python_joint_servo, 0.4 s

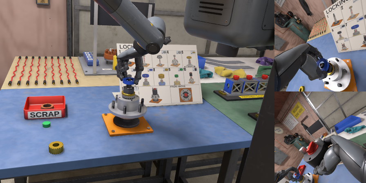R joints -67 62 12 125 12 30 114, 349 -352 345, 41 88 -26, 91 -42 0, 77, tips 10 1 123, 28 92 125, 6 95 125, -17 95 121. L joints 85 36 -117 117 34 -74 136, 482 20 195, 0 0 -100, -96 -27 0, 45, tips 17 -13 124, 26 -74 124, 6 -74 125, -14 -43 56. Torso joints 907. Base. Camera -294 539 505, 76 -55 -36, -56 -83 8
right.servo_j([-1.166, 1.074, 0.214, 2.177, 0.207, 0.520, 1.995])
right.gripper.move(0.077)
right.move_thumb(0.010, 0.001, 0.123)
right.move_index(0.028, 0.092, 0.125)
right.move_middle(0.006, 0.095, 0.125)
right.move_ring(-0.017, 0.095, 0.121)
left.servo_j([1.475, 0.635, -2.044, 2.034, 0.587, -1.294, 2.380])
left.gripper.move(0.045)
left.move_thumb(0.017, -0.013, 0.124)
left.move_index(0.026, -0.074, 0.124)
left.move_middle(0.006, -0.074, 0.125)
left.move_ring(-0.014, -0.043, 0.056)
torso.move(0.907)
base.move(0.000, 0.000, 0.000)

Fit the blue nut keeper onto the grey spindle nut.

right.servo_j([-1.172, 1.072, 0.219, 2.182, 0.206, 0.520, 1.994])
right.gripper.move(0.062)
right.move_thumb(0.018, 0.043, 0.118)
right.move_index(0.027, 0.068, 0.124)
right.move_middle(0.005, 0.082, 0.124)
right.move_ring(-0.016, 0.088, 0.122)
left.servo_j([1.425, 0.599, -2.067, 1.973, 0.540, -1.275, 2.400])
left.gripper.move(0.030)
left.move_thumb(0.018, -0.025, 0.123)
left.move_index(0.026, -0.069, 0.124)
left.move_middle(0.006, -0.068, 0.123)
left.move_ring(-0.013, -0.043, 0.056)
torso.move(0.908)
